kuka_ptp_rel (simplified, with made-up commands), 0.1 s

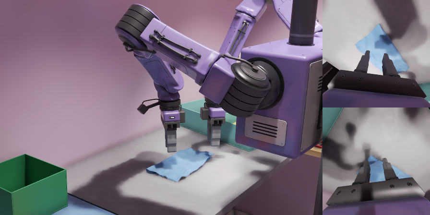R joints 140 3 25 126 -40 -30 22, 370 -117 73, 0 0 -100, -75 66 0, 38. L joints 118 16 48 107 -47 -62 -47, 423 48 86, -6 -1 -100, 72 -69 -3, 38. Torso joints 756. Base. Camera -424 1126 625, 61 -74 -29, -77 -64 2

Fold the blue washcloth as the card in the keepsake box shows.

R: PTP_REL {A1 0.19, A2 -0.78, A3 -0.32, A4 -0.04, A5 1.30, A6 0.68, A7 1.95}
L: PTP_REL {A1 -1.56, A2 -0.63, A3 1.35, A4 -2.30, A5 0.91, A6 -1.54, A7 -3.97}
